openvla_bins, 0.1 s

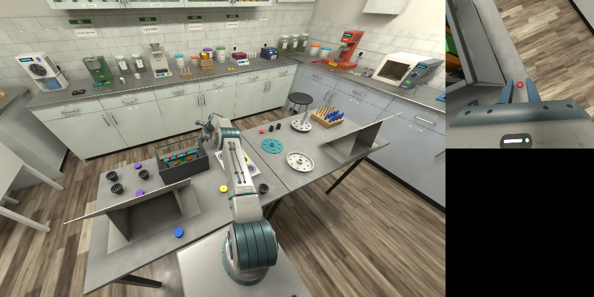R -167 -43 1079, -52 64 57, -9 -70 71, 27. Base. Camera 1623, 0 -71 -71

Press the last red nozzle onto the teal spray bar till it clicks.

128 131 131 128 128 128 62 128 128 128
